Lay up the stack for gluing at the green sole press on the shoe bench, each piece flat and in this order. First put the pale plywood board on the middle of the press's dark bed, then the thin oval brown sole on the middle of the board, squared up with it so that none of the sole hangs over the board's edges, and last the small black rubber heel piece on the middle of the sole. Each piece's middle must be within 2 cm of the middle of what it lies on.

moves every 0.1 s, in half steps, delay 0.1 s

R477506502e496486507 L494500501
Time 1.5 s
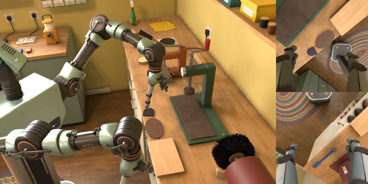C536 R485682373500600500559500581126t500425646i512574647m488574647e407643388 L510685493500600500441500419126t500575645i512426647m488426647e446616543

R477502502e494480508 L494498501
R477492502e501486503 L494488501e511488488
R481482504e506496499 L496478499e511478488
R482470502e508486498 L496466499e511466488
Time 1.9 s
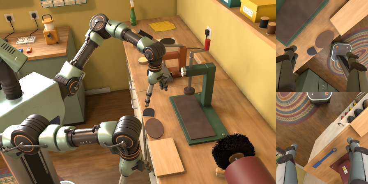C536 R484680373499600500559500581126t500425646i512574647m488574647e406636389 L509683493500600500441500419126t500575645i512426647m488426647e446613543

R482460502e509488497 L496456499e509458490
R483450503e513498495 L494444501e507452486
R482454502e512492496 L494448501e509452487
R482458502e507476500 L496452499e511454488
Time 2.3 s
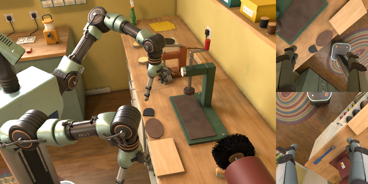C536 R485669373500600500559500581126t500425646i512574647m488574647e407631388 L509672493500600500441500419126t500575645i512426647m488426647e446604543

R479460503500502500500e503462502 L496456499e512454489
R481460504e503462502 L494458501e512456489
R481460504e503462502 L494456501e512456489
R479460503e503466502 L494454501e511454488
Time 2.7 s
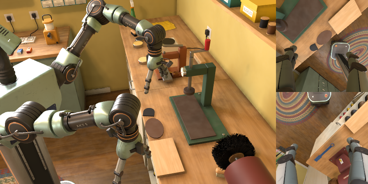C536 R485658373500600500560500580126t500425646i512574647m488574647e407621388 L509661493500600500441500419126t500575645i512426647m488426647e446594543

R479460503e503466502 L496452499e511454488
R479460503e503464502 L496454499e511454488
R479460503e503464502 L496454499e511454488
R478458504e503464502 L494454501e511454488
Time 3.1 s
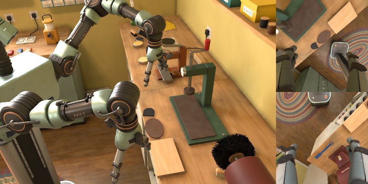C536 R485650373499600500559500580126t500425646i512574647m488574647e407611388 L510653493500600500441500419126t500575645i512426647m488426647e446584543

R478462504e503464502 L494458501e512456489
R479462503e503464502 L494458501e512456489
R479462503e503466502 L496458499e512456489
R479464503e503466502 L496458499e511456488
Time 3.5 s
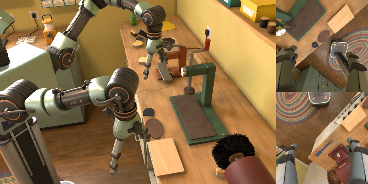C536 R485640373499600500559500580126t500425646i512574647m488574647e407601388 L510643493500600500441500419126t500575645i512426647m488426647e446575543

R476470503e501456503 L494464501e514460490
R476480503e499460504 L494474501e516470491
R478492504e503486502 Le514482490
L494496501
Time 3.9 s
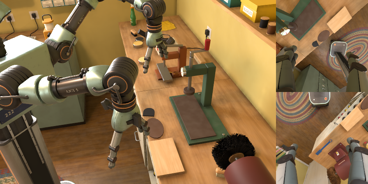C536 R485635373499600500560500580126t500425646i512574647m488574647e406590389 L510638493500600500441500419126t500575645i512426647m488426647e446568543

hold
hold
hold
L494502498498500499500
L492518487492502502500
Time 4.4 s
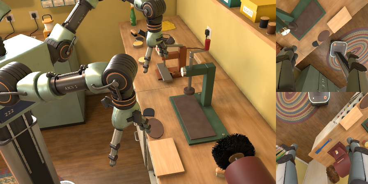C536 R485633373501600500559500580126t500425646i512574647m488574647e405589390 L510638493500600500441500419126t500575645i512426647m488426647e446568544

L492538473482502505500
L492560458473502508500
L490570450466502508500
L485572447463502509500
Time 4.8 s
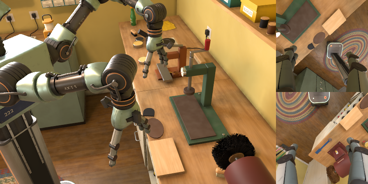C536 R485634373501600500559500580126t500425646i512574647m488574647e405590390 L509649484495598482440483422126t500575645i512426647m488426647e451576547

L481566449461500508500
L481558453461496508500
L481554456461494508500
L485548461463492509500
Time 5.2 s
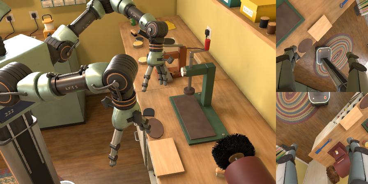C536 R485634373501600500559500580126t500425646i512574647m488574647e405589390 L507660474490591459443461428126t500575645i512426647m488426647e455592554

L486544464464490510500
L487540469464490510500
L489534473464488510500
L490530476464486510500
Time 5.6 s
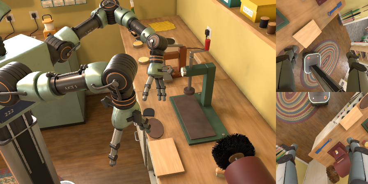C536 R485633373501600500559500580126t500425646i512574647m488574647e405589390 L506669465488576436451440437126t500575645i512426647m488426647e456607558

L488526478466484508500
L487524479467482509500
L487522477467480509500e487572513
L485520476468478508500e487558508
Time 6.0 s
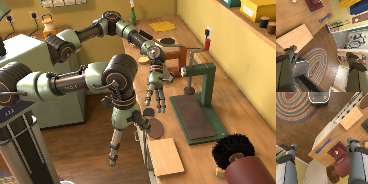C536 R485633373501600500559500580126t500425646i512574647m488574647e405590390 L507674458492557418463422449126t500575645i512426647m488426647e455622561

L483520474468476508500e480566508
L482518476468474508500e473582508
L484516477470474509500e465598505
L486516478472472510500
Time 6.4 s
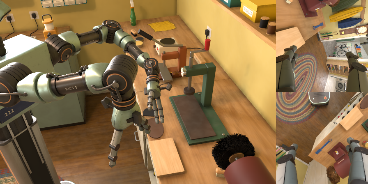C536 R486633373501600500559500580126t500425646i512574647m488574647e405589390 L506679450506535406477409465126t500575645i512426647m488426647e450636563

L487520479473472511500
L489522481473472511500
L492524483475472512500
L495526487477470513500
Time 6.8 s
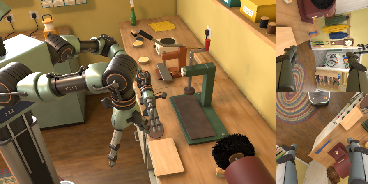C536 R485634373500600500559500580126t500425646i512574647m488574647e405590390 L506684445524518404491403480126t500575645i512426647m488426647e440657561

L495528489478472512500
L494522494484478509500
L497514498491486506500
hold
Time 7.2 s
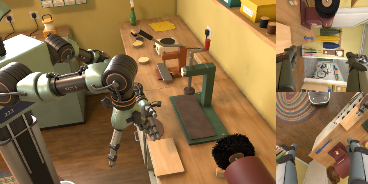C536 R485634373500600500559500580126t500425646i512574647m488574647e405590390 L506688443537509407499400490126t500575645i512426647m488426647e430670556

hold
hold
hold
hold
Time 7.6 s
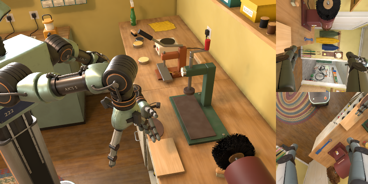C536 R485634373500600500559500580126t500425646i512574647m488574647e405590390 L506688443538508408501400491126t500575645i512426647m488426647e430671556

hold
L493500503
L492500504
L493498503
hold
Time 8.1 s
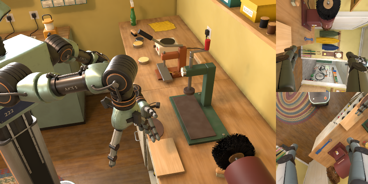C536 R485634373500600500559500580126t500425646i512574647m488574647e405590390 L506688444538509408501400491126t500575645i512426647m488426647e430670557

hold
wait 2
L503498507496496507500
L517494511488486518500
L534494521480474533500
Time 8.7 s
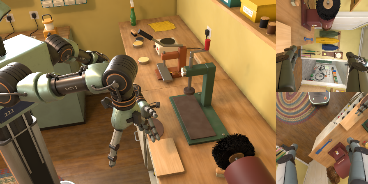C536 R485634373500600500559500580126t500425646i512574647m488574647e405590390 L508688444541507409507400495126t500575645i512426647m488426647e430670556

L546496531474466545500
L558504544470458559500
L560516555464450568500
L554530560462448571500
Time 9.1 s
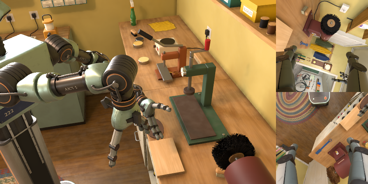C536 R485634373500600500559500580126t500425646i512574647m488574647e405590390 L519688451559509420538409517126t500575645i512426647m488426647e430670556

L541544564461448572500
L528552562463450569500
L515552553470456559500
L505546539478466548500
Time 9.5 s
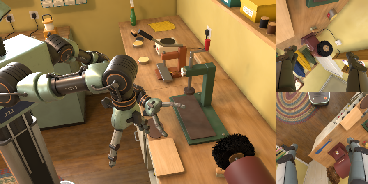C536 R485634373500600500559500580126t500425646i512574647m488574647e405590390 L529699464577527443562450560126t500575645i512426647m488426647e430670557

L498534528485476533500
L496518517492486519500
hold
hold
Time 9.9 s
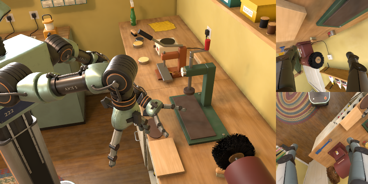C536 R485634373500600500559500580126t500425646i512574647m488574647e405590390 L529704468578536449562465571126t500575645i512426647m488426647e429670556

hold
L501496503495494504500
L505492503490486508500
L509490504486478510500
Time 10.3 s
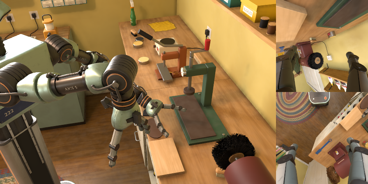C536 R485634373500600500559500580126t500425646i512574647m488574647e405590390 L530704468579536451560468573126t500575645i512426647m488426647e430672555

L511490505484474513500
L513490506482470517500
L511490505480470515500
L508492506480470515500
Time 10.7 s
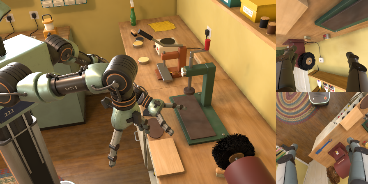C536 R485634373500600500559500580126t500425646i512574647m488574647e405590390 L534702469584540463545485588126t500575645i512426647m488426647e430677550

L508492506480470515500
L507494504480472515500
L504496505480472515500
L502498504479470517500
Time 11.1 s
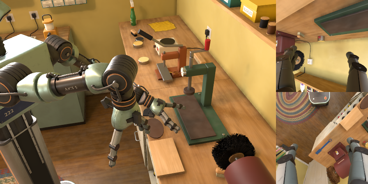C536 R485634373500600500559500580126t500425646i512574647m488574647e405590390 L536701470586544473529501596126t500575645i512426647m488426647e430681544

L501498503479472517500
L500500500479472517500
L499502502480472515500
L497502498480472515500
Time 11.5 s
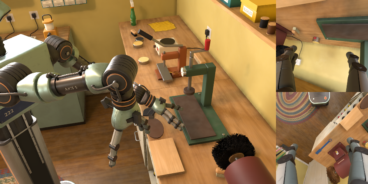C536 R485634373500600500559500580126t500425646i512574647m488574647e405590390 L537701471584551484507519598126t500575645i512426647m488426647e432685536

L495504497479472517500
L495504497479472517500
L493506496479472517500
L493508493479472517500
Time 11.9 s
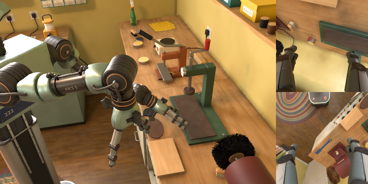C536 R485634373500600500559500580126t500425646i512574647m488574647e405590390 L536702470579561493482534592126t500575645i512426647m488426647e434688529

L491508492479472517500
L491508489478474519500
L489510488481474518500
L487512487481472518500
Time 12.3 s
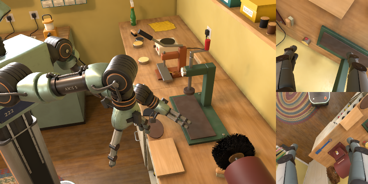C536 R485634373500600500559500580126t500425646i512574647m488574647e405590390 L535704469573569497463543582126t500575645i512426647m488426647e436689521

L487512484482472519500
L486510481481472521500
L486510478481472521500
L484512477482472519500
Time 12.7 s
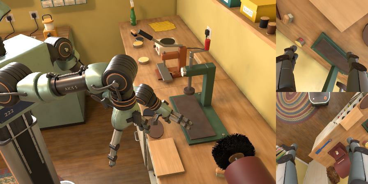C536 R485634373500600500559500580126t500425646i512574647m488574647e405590390 L532707465561579501438547563126t500575645i512426647m488426647e439690512

L484514477482474519500
L483512474484472520500
L483512472484472523500
L482514469485472522500
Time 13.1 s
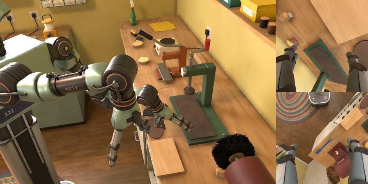C536 R485634373500600500559500580126t500425646i512574647m488574647e405590390 L530709460550587502423543546126t500575645i512426647m488426647e442690503

L482514469485472522500
L479514467487472523500
L479512467489472524500
L479514464490472525500
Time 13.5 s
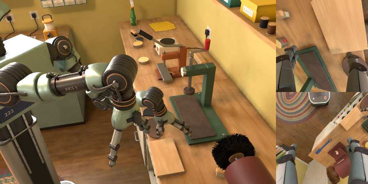C536 R485634373500600500559500580126t500425646i512574647m488574647e405590390 L525713453532595501408531522126t500575645i512426647m488426647e445688495

L479514464492472523500
L477516463492472523500
L475516462493472524500
L475516462495472525500
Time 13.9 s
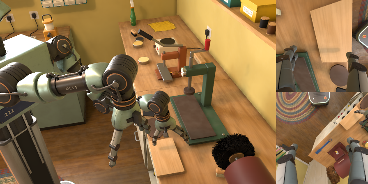C536 R485634373500600500559500580126t500425646i512574647m488574647e405590390 L522716446517599500401517503126t500575645i512426647m488426647e448684486

L475516462498472525500
L480512472499480519500
L487508484501488510500
L491504492499494504500
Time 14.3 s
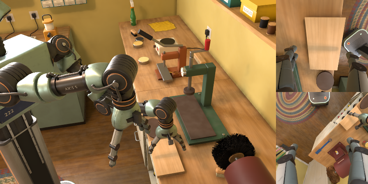C536 R485634373501600500559500580126t500425646i512574647m488574647e405590390 L518719439501600501401501485126t500575645i512426647m488426647e450681480

hold
hold
hold
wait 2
L497502501
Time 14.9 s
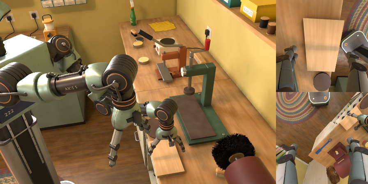C536 R485634373500600500559500580126t500425646i512574647m488574647e405590390 L517719439500600500401500485126t500575645i512426647m488426647e450681480

hold
hold
hold
L496518499
L494538501
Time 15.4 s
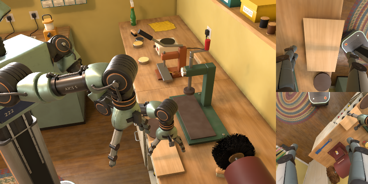C536 R485634373500600500559500580126t500425646i512574647m488574647e405590390 L517721439500600500401500485126t500575645i512426647m488426647e450681480

L494546501
L497538501
L496532499
L494526501
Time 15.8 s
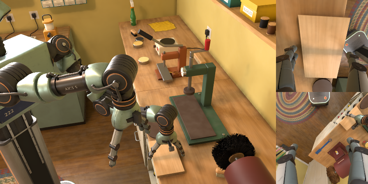C536 R485634373500600500559500580126t500425646i512574647m488574647e405590390 L517729439500600500401500485126t500575645i512426647m488426647e449682480

L494516501
hold
hold
Lt500496500i500504500m500504500
Lt500488500i500512500m500512500
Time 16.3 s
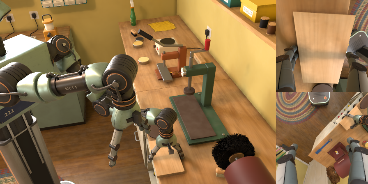C536 R485634373500600500559500580126t500425646i512574647m488574647e405590390 L517731439500600500401500485126t500574646i512427647m488427647e448683481

Li500509500m500509500
Lt500494502i500504501m500504501
Lt500485504i500510503m500510503
Lt500473505i500520505m500520505
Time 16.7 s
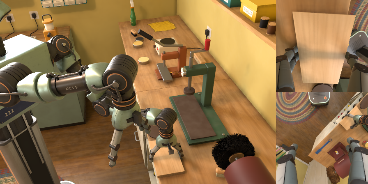C536 R485634373500600500559500580126t500425646i512574647m488574647e405590390 L517731439500600500401500485115t500566647i512434647m488434647e448683481

L497498501t500471503i500523504m500523504
L497488501t500470502i500524503m500524503
L497476501
L496462499
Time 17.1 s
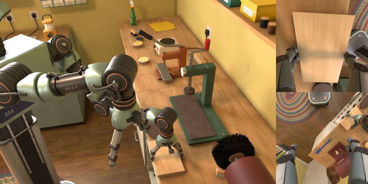C536 R485634373500600500559500580126t500425646i512574647m488574647e405590390 L517729439500600500401500485114t500566647i512434648m488435648e449682481

L496454499
L496454499
L496462499
L496478499
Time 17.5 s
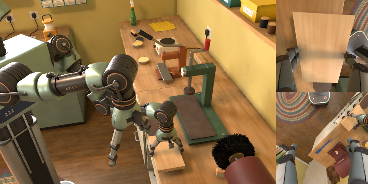C536 R485634373501600500559500580126t500425646i512574647m488574647e405590390 L517720439500600500401500485114t500566647i512435648m488435648e450681480

hold
hold
hold
L502484508498500499500
L510470521
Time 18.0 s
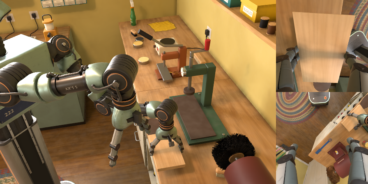C536 R485634373501600500559500580126t500425646i512574647m488574647e405590390 L517719439500600500401500485114t500566647i512435648m488435648e450681481

L526474544
L541486564502498501500
L551496578
L556498586
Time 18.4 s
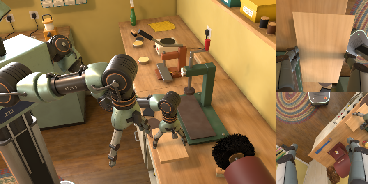C536 R485634373501600500559500580126t500425646i512574647m488574647e405590390 L524715449500600500401500484114t500566647i512435648m488435648e457677489

L555498587
L555496587
L551496585
L552496583
